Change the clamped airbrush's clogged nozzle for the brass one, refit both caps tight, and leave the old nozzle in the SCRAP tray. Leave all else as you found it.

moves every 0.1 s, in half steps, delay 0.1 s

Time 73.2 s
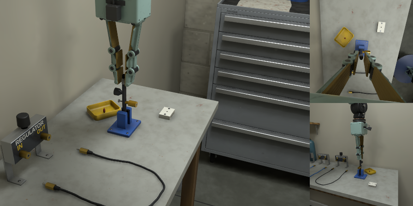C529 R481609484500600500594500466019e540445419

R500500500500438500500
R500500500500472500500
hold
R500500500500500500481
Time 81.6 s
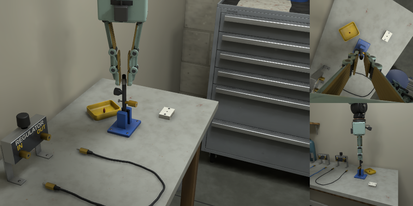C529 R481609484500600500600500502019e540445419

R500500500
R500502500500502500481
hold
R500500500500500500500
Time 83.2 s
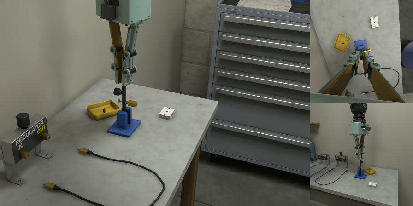C529 R481609484500600500571500430012e540445419

R502500499500584500500
R502500499500582500500
R502500499498582501500
R502500499500582500500
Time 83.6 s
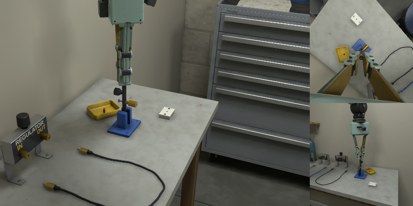C529 R481609484500600500517500402012e540445419

R502500499500582500500
R502500499500584500500
R502500499498584501500
R502500499500582500500
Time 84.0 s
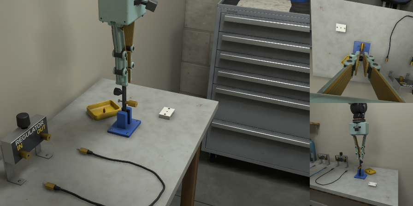C529 R481609484500600500457500410012e540445419

R502500499499582498500
R502500499500582500500
R502500499498584501500
R502500499500584500500
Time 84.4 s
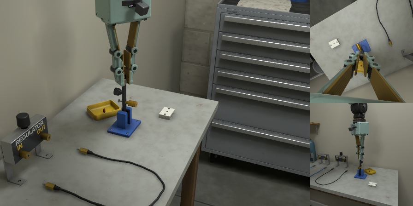C529 R481609484500600500413500451012e540445419

R502500499499582498500
R501500497500582500500
R502500499500582500500
R500500500498582501500
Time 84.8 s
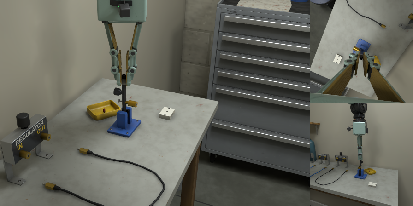C529 R481609484500600501401500510012e540445419

R500500500500582500500
R502500499500584500500
R499500498500584500500
R500500500500582500500
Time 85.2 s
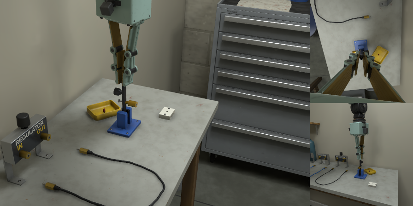C529 R481609484500600500424500565012e540445419

R500500500500584500500
R500500500500584500500
R500500500500584500500
R500500500500582500500
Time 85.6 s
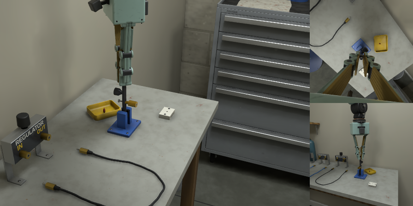C529 R481609484500600500476500597012e540445419

R500500500500564500500
hold
R500500500500508500500
hold
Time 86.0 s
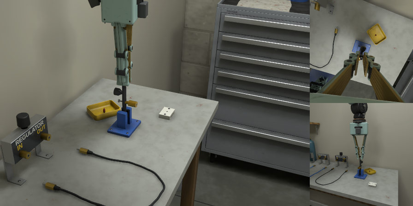C529 R481609484500600500518500598012e540445419

R500500500500500500514
hold
hold
hold
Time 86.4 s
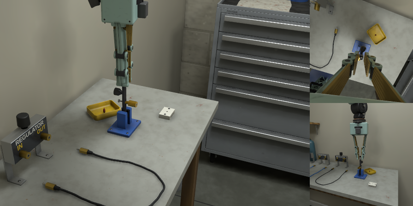C529 R481609484500600500519500598026e540445419

R500498500500500500514
R500494500
R500486500
R500474500
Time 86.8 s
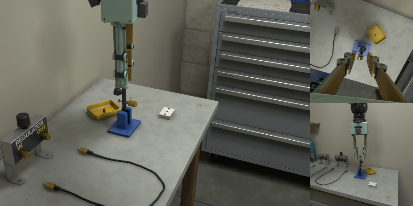C529 R481609484500600500519500598040e540445419

R502462499
R506452494503500503500
R514446485509500508500
R524442471513500513500
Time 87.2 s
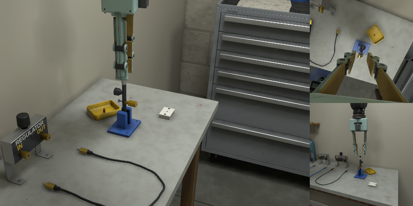C529 R482601484499600501519499598040e543440416

R534442461518500515500
R539450458520500516500
R538460456521500518500
R534474461518500515500
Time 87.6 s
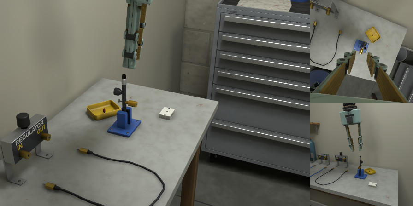C529 R488590477488598514519489597040e555424403

R528482470513500513500
R517492482506500506500
R508498493
hold
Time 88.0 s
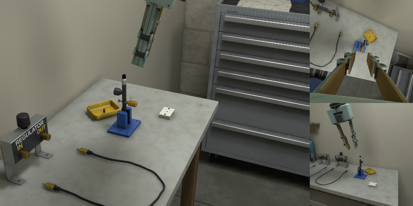C529 R494585470478594525521480596040e564415393

hold
hold
R499500498500500500500
hold
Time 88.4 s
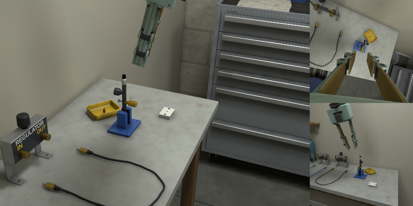C529 R494585470478595524521481596040e564415393

hold
hold
hold
hold
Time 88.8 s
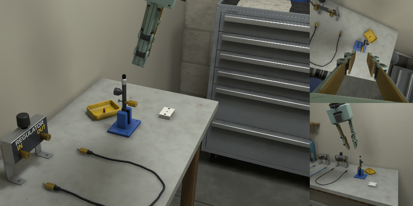C529 R494585470478595524521480596040e564415393

hold
hold
hold
hold
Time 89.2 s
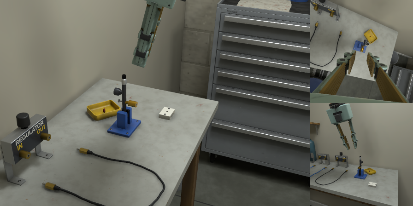C529 R494585470478595524521480596040e564415393

hold
hold
hold
hold
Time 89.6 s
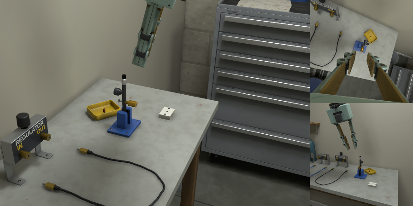C529 R494585470478595524521480596040e564415393

done
